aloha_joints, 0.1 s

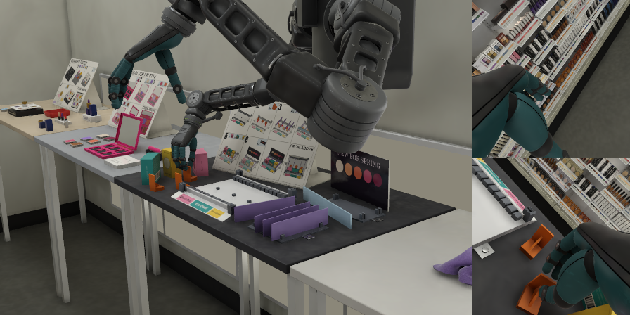R joints 2 47 16 55 83 -79 -93, 401 -614 57, 1 1 -100, 64 77 1, 17, tips 15 31 124, 23 63 125, 6 63 125, -10 40 67. L joints 33 61 -11 132 58 -98 42, 460 301 433, 0 0 -100, -100 0 0, 96, tips 15 12 123, 21 -106 124, 4 -106 125, -12 -107 122. Torso joints 530. Base. Camera 398 1477 617, -8 -97 -25, -100 9 -4
[0.570, 1.069, -0.200, 2.306, 1.015, -1.708, 0.728, 1.00, 0.015, 0.012, 0.123, 0.021, -0.106, 0.124, 0.004, -0.106, 0.125, -0.012, -0.107, 0.122, 0.042, 0.814, 0.284, 0.968, 1.443, -1.375, -1.627, 0.18, 0.015, 0.031, 0.124, 0.023, 0.063, 0.125, 0.006, 0.063, 0.125, -0.010, 0.040, 0.067, 0.530, 0.000, 0.000, 0.000]

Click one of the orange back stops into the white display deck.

[0.569, 1.070, -0.200, 2.306, 1.015, -1.708, 0.728, 1.00, 0.015, 0.012, 0.123, 0.021, -0.106, 0.124, 0.004, -0.106, 0.125, -0.012, -0.107, 0.122, 0.041, 0.815, 0.284, 0.969, 1.443, -1.375, -1.627, 0.11, 0.015, 0.034, 0.124, 0.023, 0.059, 0.125, 0.006, 0.059, 0.125, -0.010, 0.040, 0.067, 0.530, 0.000, 0.000, 0.000]
